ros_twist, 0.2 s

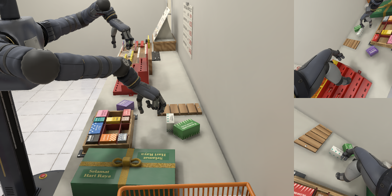R 603 -150 87, -1 11 -99, 100 -2 -1, 52, tips 15 13 125, 24 80 126, 7 80 126, -10 41 64, -21 40 59. L 460 229 271, 0 0 -100, -88 48 0, 71, tips 15 -4 124, 24 -90 126, 6 -90 125, -10 -40 66, -21 -40 60. Base. Camera 629 -1097 535, -4 92 -38, 100 2 -4

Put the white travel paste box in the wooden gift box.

right_twist: {linear: {x: 0.208, y: 0.055, z: -0.018}, angular: {x: -0.31, y: -0.01, z: -0.03}}
right_gripper: {position: 0.052}
right_thumb: {thumb_x: 0.000, thumb_y: 0.000, thumb_z: 0.000}
right_index: {index_x: 0.000, index_y: 0.000, index_z: 0.000}
right_middle: {middle_x: 0.000, middle_y: 0.000, middle_z: 0.000}
right_ring: {ring_x: 0.000, ring_y: 0.000, ring_z: 0.000}
right_little: {little_x: 0.000, little_y: 0.000, little_z: 0.000}
left_twist: {linear: {x: 0.000, y: 0.000, z: 0.000}, angular: {x: 0.00, y: 0.00, z: 0.00}}
left_gripper: {position: 0.071}
left_thumb: {thumb_x: 0.000, thumb_y: 0.000, thumb_z: 0.000}
left_index: {index_x: 0.000, index_y: 0.000, index_z: 0.000}
left_middle: {middle_x: 0.000, middle_y: 0.000, middle_z: 0.000}
left_ring: {ring_x: 0.000, ring_y: 0.000, ring_z: 0.000}
left_little: {little_x: 0.000, little_y: 0.000, little_z: 0.000}
cmd_vel: {linear: {x: 0.000, y: 0.000}, angular: {z: 0.00}}
